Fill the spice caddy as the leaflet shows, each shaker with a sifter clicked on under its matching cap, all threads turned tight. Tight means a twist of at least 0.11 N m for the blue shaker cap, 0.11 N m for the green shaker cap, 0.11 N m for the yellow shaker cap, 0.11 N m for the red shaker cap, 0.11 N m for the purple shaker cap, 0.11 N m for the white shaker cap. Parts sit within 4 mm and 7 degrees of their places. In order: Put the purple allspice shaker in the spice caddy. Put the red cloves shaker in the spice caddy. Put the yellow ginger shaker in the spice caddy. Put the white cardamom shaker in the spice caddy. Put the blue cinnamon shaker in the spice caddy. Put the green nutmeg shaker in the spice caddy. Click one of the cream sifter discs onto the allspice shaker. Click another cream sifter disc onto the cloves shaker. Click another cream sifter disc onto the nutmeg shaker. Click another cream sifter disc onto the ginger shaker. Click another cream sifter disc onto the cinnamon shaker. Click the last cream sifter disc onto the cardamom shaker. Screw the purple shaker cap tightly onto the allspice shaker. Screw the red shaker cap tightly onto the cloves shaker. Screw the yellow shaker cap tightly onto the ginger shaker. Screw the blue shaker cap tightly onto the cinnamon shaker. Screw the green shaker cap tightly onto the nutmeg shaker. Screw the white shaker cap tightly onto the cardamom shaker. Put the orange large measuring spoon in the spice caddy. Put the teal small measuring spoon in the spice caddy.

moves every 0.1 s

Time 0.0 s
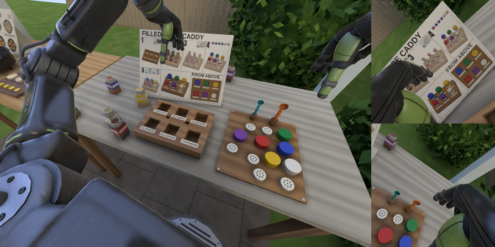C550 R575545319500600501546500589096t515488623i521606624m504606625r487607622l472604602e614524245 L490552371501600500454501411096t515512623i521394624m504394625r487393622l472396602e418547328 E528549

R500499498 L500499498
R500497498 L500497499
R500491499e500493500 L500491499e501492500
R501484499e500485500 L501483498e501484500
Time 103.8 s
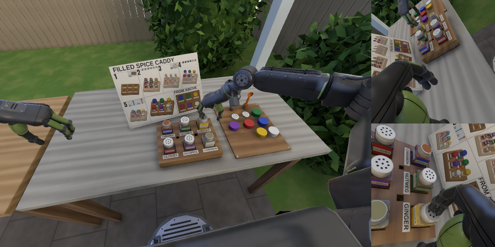C551 R527617356508600498406508533054t515510625i524579624m506579624r490540565l479539559e605552306 L401592309500600500407500464061t515491625i524415626m506415625r490460566l479461560e368559233 E489550

R506521498i500508502m501507502
R506513498i500509502m501508502
R506504498i500510502m501509502
R504494498i500509500m501508501
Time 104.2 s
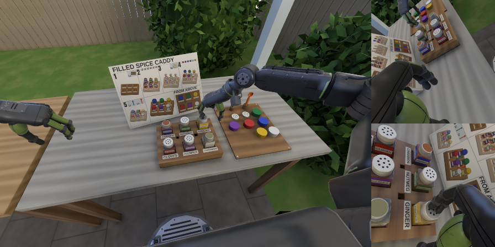C551 R528616354510599496406510533060t515510625i524584626m506585626r490540566l479539559e605551305 L401592309500600500407500464061t515491625i524415626m506415625r490460566l479461560e367559232 E489550

R502487499i500507500
R500487499i500501499m500501500
Ri500496500m500496500
hold
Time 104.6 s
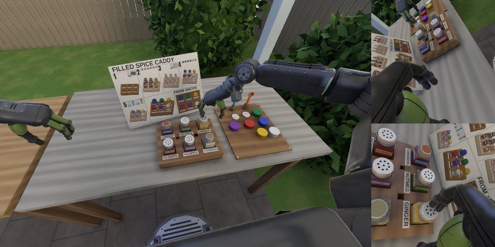C551 R529612354512599495406513532062t515510625i524586626m507587626r490540566l479539559e605550304 L401592308500600500407500464061t515491625i524415626m506415625r490460566l479461560e368558231 E489550

Ri500496500m500496500
R502499501500501500500m500498499
R509500505500506500500
R517500509501512501500
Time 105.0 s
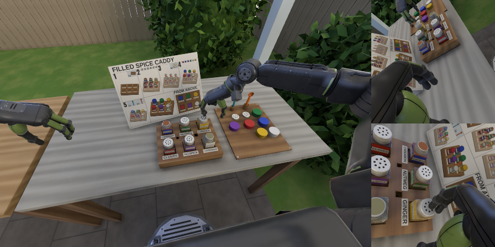C551 R531613355512599495408513538059t515510625i524584626m507584625r490540566l479539559e606550304 L401592309500600500407500464061t515491625i524415626m506415625r490460566l479461560e368558231 E489550

R521502511501520501500
R521504511501527501500
R521506512502530501500e508495492
R520506512502531501500
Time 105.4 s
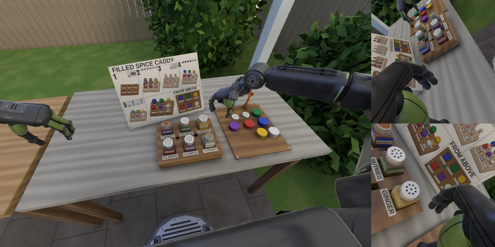C551 R540615361507599493430510571059t515510625i524584626m507584625r490540566l479539559e610550300 L401592309500600500407500464061t515491625i524415626m506415625r490460566l479461560e367559231 E489550

R519505511502531501500
R520506511502531501500
R521507511502531501500
R520507510502531501500
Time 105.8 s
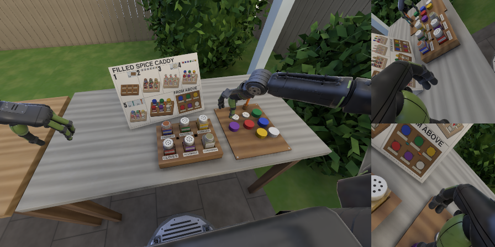C551 R548619366502600493469507595059t515510625i524584626m507584625r490540566l479539559e612550298 L401593309500600500407500464061t515491625i524415626m506415625r490460566l479461560e367559231 E489550

R519507510503531500500
R519507511503531500500
R519508511502531500500e491502509
R519508510502531500500 Le500499501
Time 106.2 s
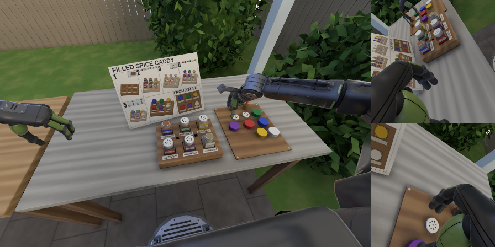C551 R556622371499600496514504599059t515510625i524584626m507584625r490540566l479539559e610551300 L401592309500600500407500464061t515491625i524415626m506415625r490460566l479461560e367558231 E489550

R519508510503531499500
R518509510503531499500
R518511510502531499500
R517511509502530498500
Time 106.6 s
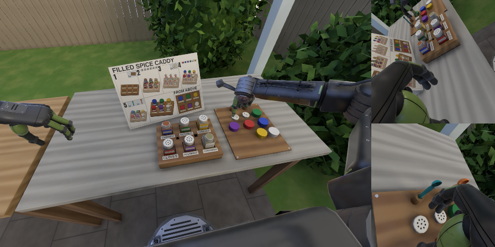C551 R564627376499600500557501582059t515510625i524584626m507584625r490540566l479539559e605554304 L401592309500600500407500464061t515491625i524415626m506415625r490460566l479461560e367558231 E489550

R514513507501526498500
R511514506501521499500
R506509503501512499500
R502502500
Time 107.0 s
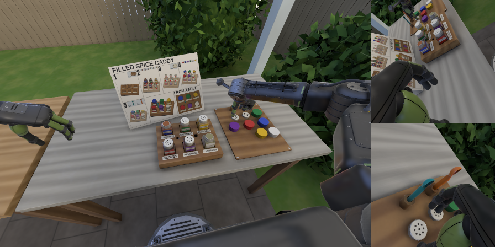C551 R567632378501600501576499565059t515510625i524584626m507584625r490540566l479539559e599558309 L401592308500600500407500464061t515491625i524415626m506415625r490460566l479461560e367558230 E489550

hold
hold
hold
hold
R499506500500500501500t500503500i500496500m500495501
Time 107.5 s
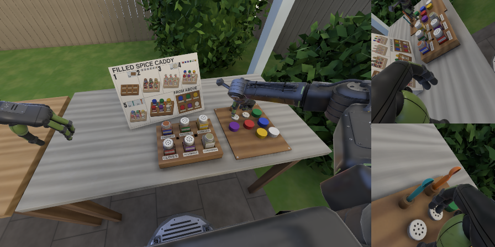C551 R567632378501600501575499566059t515510625i524584626m507584625r490540566l479539559e599558309 L401592308500600500407500464061t515491625i524415626m506415625r490460566l479461560e367558230 E489550

R498512500m500495501
R499516499t500503500i500496500m500495500
R500516499t500504500i500495500m500494500e495505503
R500515499i500495500m500494500e496504502
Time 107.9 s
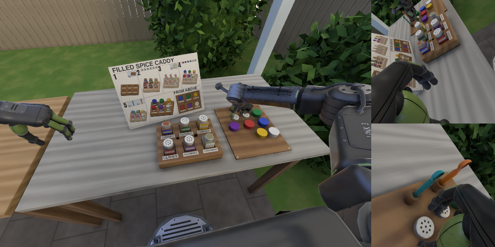C551 R567638378500600500575499566050t515513625i524579626m507578626r490540566l479539559e597560310 L401592308500600500407500464061t515491625i524415626m506415625r490460566l479461560e367558230 E489550

R500511499t500504500i500494500m500494500e497505501
R500506499t499504500i500494500m500494500e496503502
Rt499504500i500494500m500494500
Rt500505500i500494500m500494500
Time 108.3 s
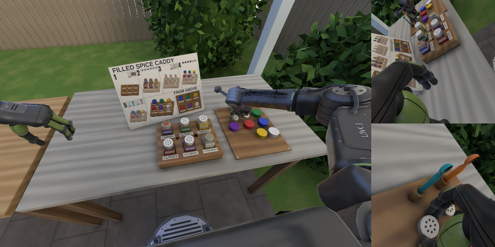C551 R567642378500600501575499566039t515517625i524571626m507570626r490540566l479539559e596562311 L401593309500600500407500464061t515491625i524415626m506415625r490460566l479461560e367558230 E489550

Rt500506500i500494500m500494500
Rt500502500i500494500m500498500
R502499499i500494499m500499499
R501490498t500506499i500498499m500497499
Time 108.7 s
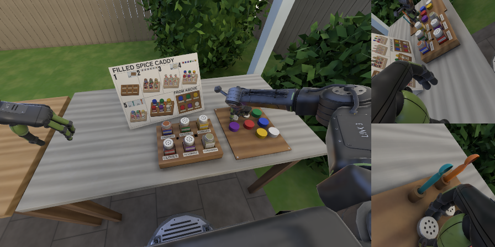C551 R567641378500600501576499566035t515517625i524566626m507567626r490540566l479539559e596562311 L401593309500600500407500464061t515491625i524415626m506415625r490460566l479461560e367558231 E489550

R497478498500499500500t501510498i499498499m499495498r500500498l500501498
R486466495500496500500t501509499i500499500m499496499r500500497
R475461490500492500500t501507499l501500497
R465465487500490500500i500497499m500496499r500500497l500500498e497484503
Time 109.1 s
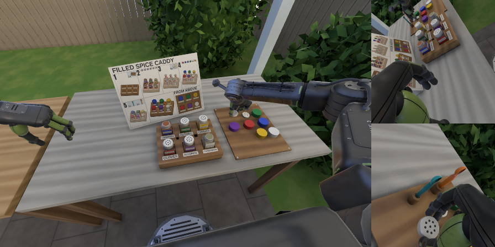C551 R561629376500600501571499570034t515519625i524567626m506567626r490540563l479539557e598556310 L401593308500600500407500464061t515491625i524415626m506415625r490460566l479461560e367558230 E489550

R457471485500489500500t500507499r500501498l500501498e489486507
R452477484500489500500r500501498e484490510
R451481484500489500500l500501499e481492511
R451484484500489501500e477491512
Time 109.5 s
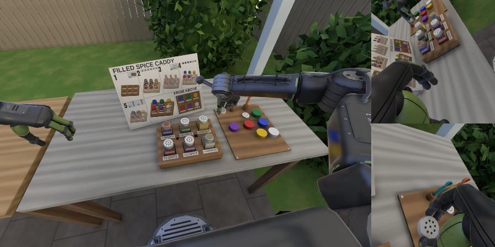C551 R541619370500600501559499581033t515519625i524566625m506567626r490541561l478540555e592552313 L401593309500600500407500464061t515491625i524415626m506415625r490460566l479461560e368558230 E489550

R450486483500488501500r500500499
R450488482500488500500
R450489482500489500500
R449492482499489500500e465497512
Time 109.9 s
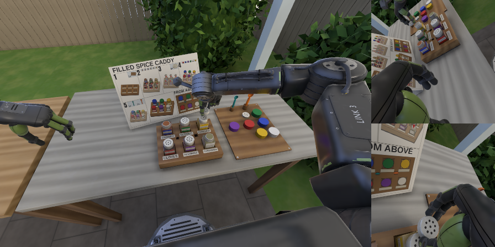C551 R519614362500600501544499590033t515519625i524566625m506567626r490541560l478541555e581549318 L401592308500600500407500464061t515491625i524415626m506415625r490460566l479461560e368558230 E489550

R449493483499489500500e465494510
R449494483500489501500
R450496482500489501500
R451498483500489501500
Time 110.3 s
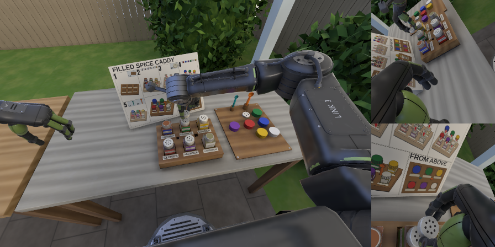C551 R497611355500600501529499596033t515519625i524566625m506567626r490541560l478541555e565548322 L401592308500600500407500464061t515491625i524415626m506415625r490460566l479461560e368558230 E489550

R453501484500489500500e461500503
R462505486500492500500
R474507490501495501500
R488505495501497501500
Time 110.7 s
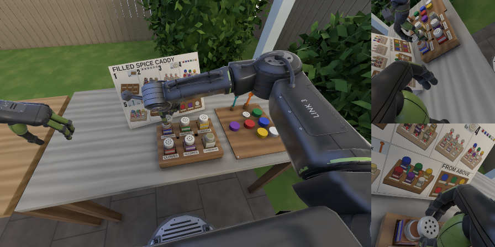C551 R480613349500600501517499599033t515519625i524566625m506567626r490541560l478541555e552549323 L402592308500600500407500464061t515491625i524415626m506415625r490460566l479461560e368558231 E489550

R498501498
hold
hold
R500503500499500500500
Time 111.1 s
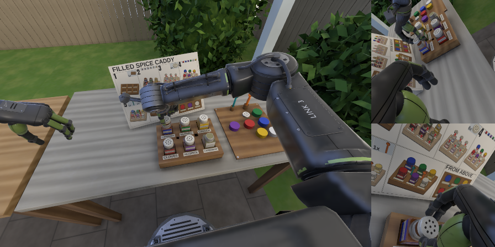C551 R479613349500600501516499599033t515519625i524566625m506567626r490541560l478541555e551549323 L402592308500600500407500464061t515491625i524415626m506415625r490460566l479461560e368558231 E489550

R500508501498500499500t499507499l501500499
R500510501
R501509500
R502509499500500500500
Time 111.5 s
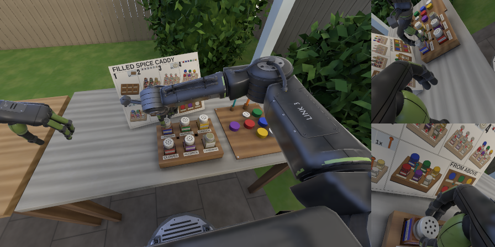C551 R478617349501600499516501599033t514519625i524566625m506567626r490541560l479540554e550552323 L402592308500600500407500464061t515491625i524415626m506415625r490460566l479461560e368558231 E489550

R502508499
R501505499
hold
Rt500508499i499497500m500495499
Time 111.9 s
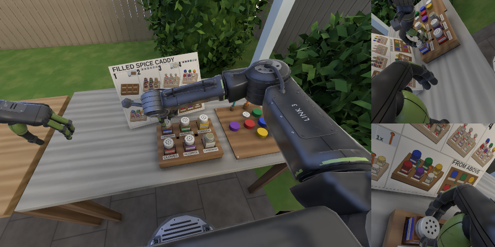C551 R478620350501600499516500599033t514519625i524566625m506567626r490541560l479540554e550553323 L401592309500600500407500464061t515491625i524415626m506415625r490460566l479461560e368558231 E489550

Rr500501499
Rt501506499m500496499
Rt500502500i500499500m500499500r499500500
R501499499t500499500i500501500m500501500r500499501
Rt500497500i501504500m500504500
R501498499t500495500i500506500m500506500
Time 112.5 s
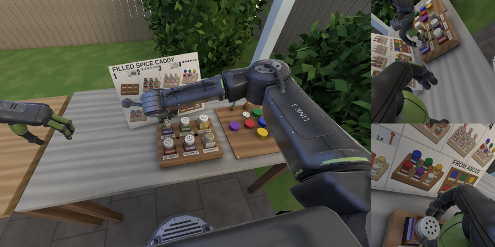C551 R478620350501600499516501599038t514516625i524568626m506569626r490541560l479540554e550553323 L402592309500600500407500464061t515491625i524415626m506415625r490460566l479461560e368558231 E489550

R502495499t501487499i500517499m500518499r500500502l500500502
R502491499t501492500m500514500r500500504l500500503
R501487499t501497500i500511500m500509499r500500504
R501486498499500500500r500499503
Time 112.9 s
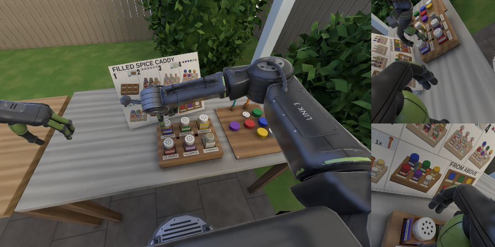C551 R478616349501600499516501599061t515508624i524584625m506584626r490541564l478540557e550552323 L402592308500600500407500464061t515491625i524415626m506415625r490460566l479461560e368558231 E489550

R500488490496500501500r500500502l500500502e501493500
R499492481493500502500r500500502e501496500
R498498478492500502500
R499504480493500502500l500499501
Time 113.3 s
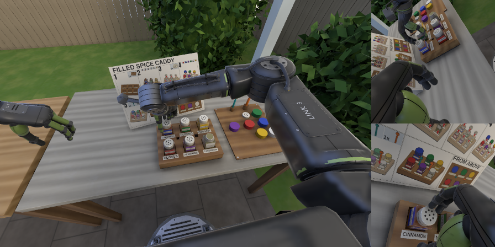C551 R477615342499599489515511598060t515509625i524584626m506584625r490540566l478540558e551551323 L402593308500600500407500464061t515491625i524415626m506415625r490460566l479461560e368558230 E489550

R499507488496500501500
R501511495
R501514499l501499501
R502518498
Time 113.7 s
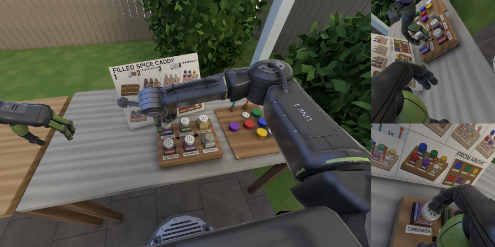C551 R477617341497599490516510598058t515509625i523582625m506582624r490540566l479539560e550553324 L401592309500600500407500464061t515491625i524415626m506415625r490460566l479461560e368558231 E489550

R502521498497500500500i500501500
R502524497m501503501
R502524496i501503501m501504502e498508500
R500501502500500500500t500501500e499500501
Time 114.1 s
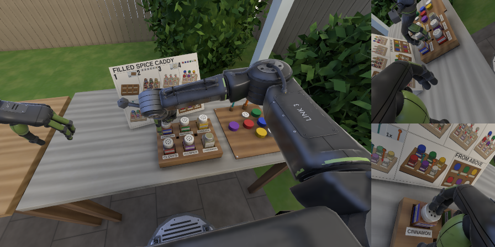C551 R476617342497600493516507598056t515509625i523580624m506580624r490540566l479539560e550553325 L401592309500600500407500464061t515491625i524415626m506415625r490460566l479461560e367558232 E489550

Ri501505502m501506503
hold
Ri500499500m500501501
hold
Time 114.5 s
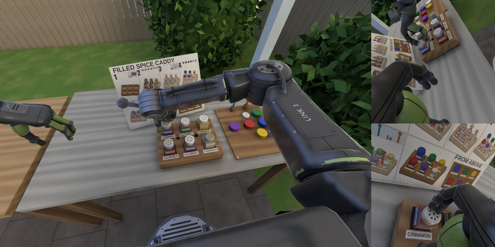C551 R476617342497600493516507598059t515510625i524584626m506583625r490540566l479539560e550554323 L402593309500600500407500464061t515491625i524415626m506415625r490460566l479461560e368558231 E489550

R502502498
R502501499
R502500499
R502499499
